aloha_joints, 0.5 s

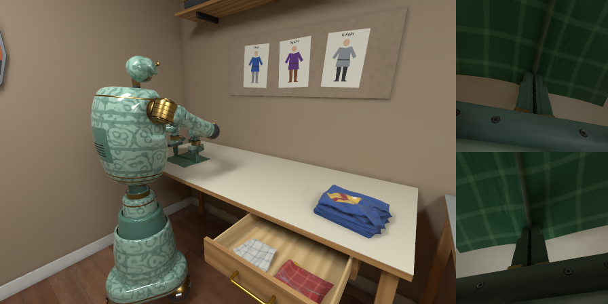R joints 72 9 -91 81 95 -98 14, 450 5 813, 0 0 -100, 100 0 0, 2. L joints 46 44 -56 100 91 -110 -8, 451 251 813, 0 0 -100, -100 -1 0, 2. Torso joints 332. Base. Camera -514 -1125 1320, 72 63 -29, 65 -76 -1
[0.810, 0.759, -0.972, 1.743, 1.592, -1.924, -0.148, 0.02, 1.253, 0.149, -1.596, 1.407, 1.665, -1.704, 0.245, 0.02, 0.332, 0.000, 0.000, 0.000]

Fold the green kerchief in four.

[0.849, 0.782, -0.979, 1.789, 1.659, -1.974, -0.094, 0.01, 1.292, 0.159, -1.588, 1.444, 1.722, -1.743, 0.284, 0.01, 0.332, 0.000, 0.000, 0.000]
